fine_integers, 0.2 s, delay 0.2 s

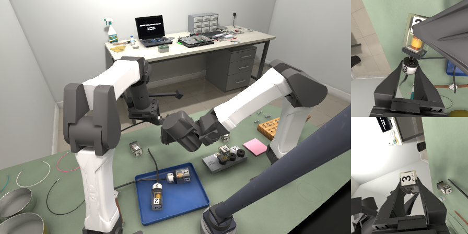R 337 -33 163, 96 4 -27, -28 10 -96, 34. L 380 30 157, 19 -13 -97, -87 43 -23, 31. Camera -203 212 611, 74 -33 -59, -42 -91 -2
33724,-3310,16323,-13427,14366,-9639,3441,37964,2975,15707,-15957,25814,-3227,3091

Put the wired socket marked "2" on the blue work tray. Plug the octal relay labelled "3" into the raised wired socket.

34046,-2682,16317,-13392,14366,-9767,2441,38099,3160,15639,-15928,25712,-3133,2084
